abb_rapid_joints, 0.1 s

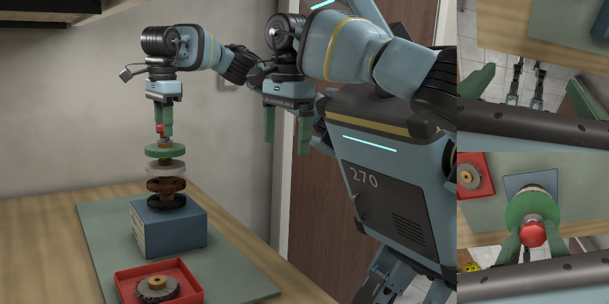R joints 150 27 -113 63 -60 99 26, 591 -239 310, 0 0 -100, 10 -99 0, 36. L joints 144 19 -84 92 118 -103 78, 432 49 325, 0 0 -100, 0 -100 0, 110. Torso joints 417. Base. Camera 876 700 507, -43 -87 -25, -90 44 1
T_ROB_R: MoveAbsJ [150.4,26.8,-113.2,62.9,-60.1,98.8,26.4], vmax, fine, tool0;
T_ROB_R: g_MoveTo 36.3;
T_ROB_L: MoveAbsJ [144.2,19.0,-83.9,91.9,118.3,-103.5,77.8], vmax, fine, tool0;
T_ROB_L: g_MoveTo 110.0;
Set_torso [417.0];
Set_base [0.0,0.0,0.0];

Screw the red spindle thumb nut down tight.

T_ROB_R: MoveAbsJ [151.6,26.2,-115.9,62.9,-58.2,97.7,53.2], vmax, fine, tool0;
T_ROB_R: g_MoveTo 25.4;
